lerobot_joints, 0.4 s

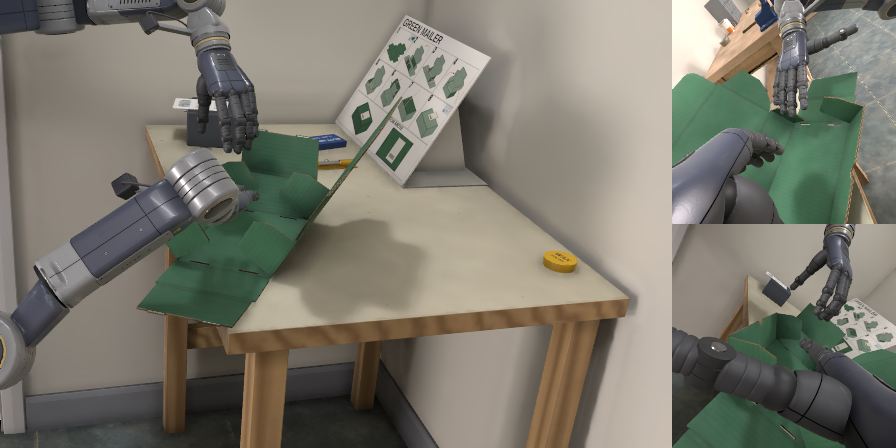R joints 66 40 -54 101 83 -87 -48, 458 -203 862, 15 29 -95, 45 84 32, 96, tips 122 1 32, 27 144 97, 4 154 102, -17 145 97, -40 123 85. L joints 26 91 -78 70 114 -72 -43, 539 21 948, -1 -5 -100, -10 99 -5, 96, tips 16 13 123, 21 -105 124, 4 -106 125, -13 -107 122, -28 -102 104. Torso joints 470. Base. Camera 100 -1253 1389, 43 81 -40, 90 -43 9
{"right_j1.pos": 65.7, "right_j2.pos": 40.0, "right_j3.pos": -53.5, "right_j4.pos": 101.0, "right_j5.pos": 83.2, "right_j6.pos": -86.7, "right_j7.pos": -47.7, "right_grip.pos": 100, "right_thumb_x.pos": 122.2, "right_thumb_y.pos": 1.4, "right_thumb_z.pos": 31.7, "right_index_x.pos": 27.1, "right_index_y.pos": 143.7, "right_index_z.pos": 97.0, "right_middle_x.pos": 4.3, "right_middle_y.pos": 153.6, "right_middle_z.pos": 102.0, "right_ring_x.pos": -17.5, "right_ring_y.pos": 144.9, "right_ring_z.pos": 97.3, "right_little_x.pos": -39.8, "right_little_y.pos": 123.3, "right_little_z.pos": 84.7, "left_j1.pos": 26.4, "left_j2.pos": 90.9, "left_j3.pos": -78.3, "left_j4.pos": 69.6, "left_j5.pos": 113.7, "left_j6.pos": -71.7, "left_j7.pos": -42.6, "left_grip.pos": 100, "left_thumb_x.pos": 15.7, "left_thumb_y.pos": 12.6, "left_thumb_z.pos": 122.9, "left_index_x.pos": 21.2, "left_index_y.pos": -105.3, "left_index_z.pos": 123.9, "left_middle_x.pos": 4.1, "left_middle_y.pos": -106.2, "left_middle_z.pos": 125.5, "left_ring_x.pos": -12.8, "left_ring_y.pos": -106.7, "left_ring_z.pos": 121.6, "left_little_x.pos": -28.1, "left_little_y.pos": -102.0, "left_little_z.pos": 103.6, "t1.pos": 469.6, "forward.pos": 0.0, "left.pos": 0.0, "turn_left.pos": 0.0}

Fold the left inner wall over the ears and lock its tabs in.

{"right_j1.pos": 77.1, "right_j2.pos": 38.7, "right_j3.pos": -55.2, "right_j4.pos": 110.3, "right_j5.pos": 71.8, "right_j6.pos": -92.8, "right_j7.pos": -36.3, "right_grip.pos": 100, "right_thumb_x.pos": 122.1, "right_thumb_y.pos": 0.3, "right_thumb_z.pos": 31.0, "right_index_x.pos": 27.2, "right_index_y.pos": 144.0, "right_index_z.pos": 96.2, "right_middle_x.pos": 4.4, "right_middle_y.pos": 152.8, "right_middle_z.pos": 102.7, "right_ring_x.pos": -17.6, "right_ring_y.pos": 144.7, "right_ring_z.pos": 97.9, "right_little_x.pos": -39.7, "right_little_y.pos": 123.3, "right_little_z.pos": 84.7, "left_j1.pos": 33.1, "left_j2.pos": 98.0, "left_j3.pos": -86.5, "left_j4.pos": 90.1, "left_j5.pos": 96.3, "left_j6.pos": -52.5, "left_j7.pos": 1.5, "left_grip.pos": 100, "left_thumb_x.pos": 15.6, "left_thumb_y.pos": 12.5, "left_thumb_z.pos": 123.1, "left_index_x.pos": 21.2, "left_index_y.pos": -105.4, "left_index_z.pos": 123.9, "left_middle_x.pos": 4.1, "left_middle_y.pos": -106.4, "left_middle_z.pos": 125.4, "left_ring_x.pos": -12.7, "left_ring_y.pos": -106.9, "left_ring_z.pos": 121.5, "left_little_x.pos": -28.5, "left_little_y.pos": -103.9, "left_little_z.pos": 102.5, "t1.pos": 469.1, "forward.pos": 0.0, "left.pos": 0.0, "turn_left.pos": 0.0}
